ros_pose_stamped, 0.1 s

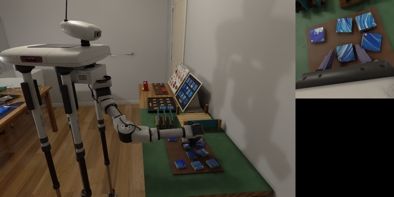R 804 -29 31, -16 59 -79, 97 26 0, 63. Base. Camera 781 -1004 725, -21 90 -38, 97 22 -2
pose: {position: {x: 0.8035, y: -0.0293, z: 0.0307}, orientation: {x: -0.577, y: -0.749, z: -0.197, w: 0.260}}
gripper: {position: 0.0632}
base: {forward: 0.0000, left: 0.0000, turn_left: 0.000}

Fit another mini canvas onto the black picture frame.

pose: {position: {x: 0.8037, y: -0.0296, z: 0.0233}, orientation: {x: -0.575, y: -0.752, z: -0.197, w: 0.256}}
gripper: {position: 0.0232}
